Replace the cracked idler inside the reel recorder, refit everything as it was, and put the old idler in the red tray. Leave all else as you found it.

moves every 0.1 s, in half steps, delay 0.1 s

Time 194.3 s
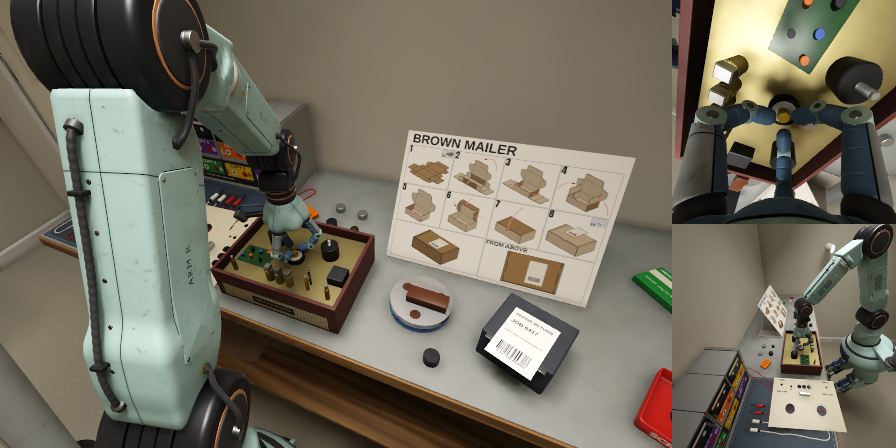C541 R466635388500600500543500590017t500484632i514508632m485508632e458515325

Rt500504500i496498500m504498500
Ri496498500m504498500
Rt500503500i496498500m504498500
Rt500504500i496498500m504498500
Ri496498500m504497500
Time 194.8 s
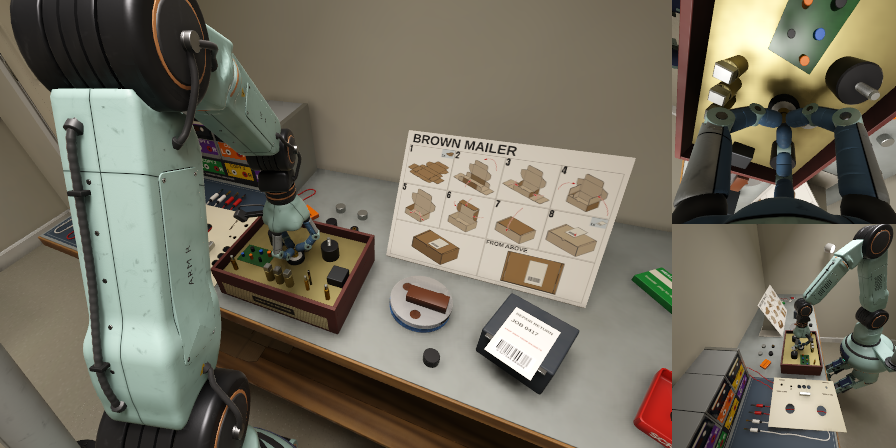C541 R466635388500600500543500590005t500490632i509505632m491505632e458515325

Rt500504501i496497500m504497500
Rt500504501m504497500
R500502500t500502499i497498498m503498498
R500508500t500503497i495497496m505497496
R502514499t500504497m505497496
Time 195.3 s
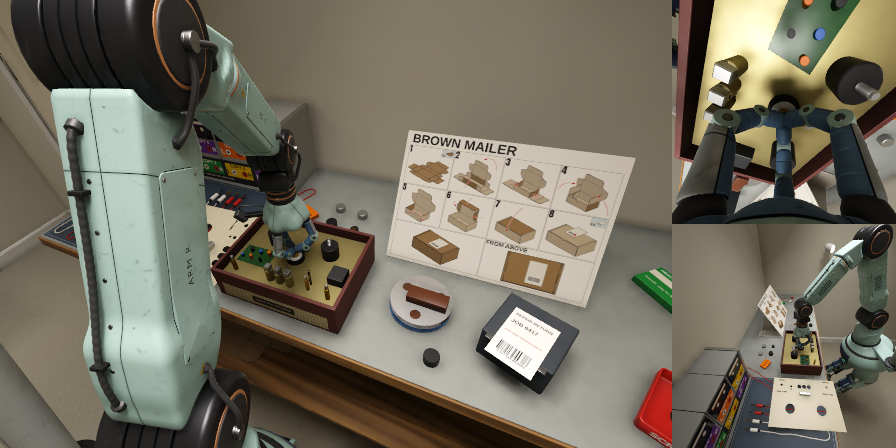C541 R466636388500600500543500590000t500492633i506504633m493504633e458515325

R502516499t500504498i495497497
R499522498t500514490i482490485m518490485
R499526498t500523480i472484468m528484468
R502530499t500528472i468481455m532482456
R502532499t500526475i469481458m531483459
